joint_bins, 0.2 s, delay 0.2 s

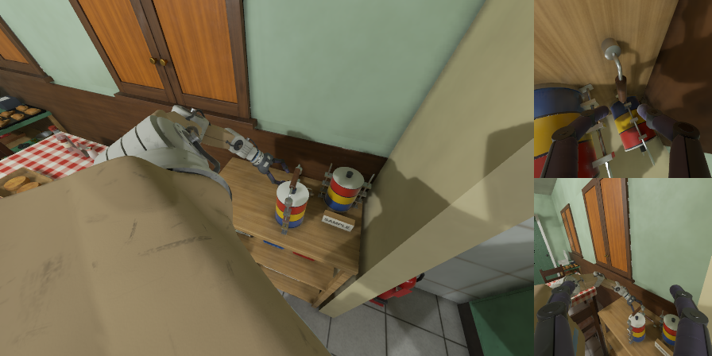R joints 93 33 -38 125 -49 10 -143, 278 20 1482, 5 99 -10, 99 -6 -12, 126, tips 0 -74 146, 0 74 147. L joints 25 70 -63 59 -11 35 -63, 414 530 882, 63 -41 -66, 74 57 35, 39, tips 0 28 146, 0 -27 147. Torso joints 618. Base. Head 60 47. Camera 56 71 1487, 34 59 -73, 87 -50 0

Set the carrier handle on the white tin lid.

128 128 128 128 128 128 128 255 128 128 128 128 128 128 135 115 124 114 125 128 124 79 128 128 128 128 128 128 128 128 128 128 128 128
